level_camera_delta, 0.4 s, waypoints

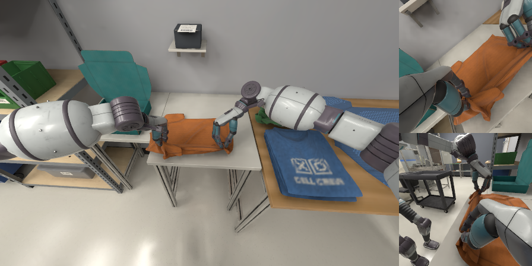R 113 531 411, 0 83 -56, -100 -1 0, 0, tips 22 52 151, 29 72 154, 5 66 152. L -174 523 419, -2 99 -10, -23 -11 -97, 0, tips 21 -49 152, 33 -67 155, 6 -63 152. Base. Head 0 48. Camera 584, 0 74 67, 100 0 0

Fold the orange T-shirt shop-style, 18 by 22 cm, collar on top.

R499508512484500499500t502521491i500483494m501496498 L500511516483497504500t503475489i496520491m500505497 B500500500
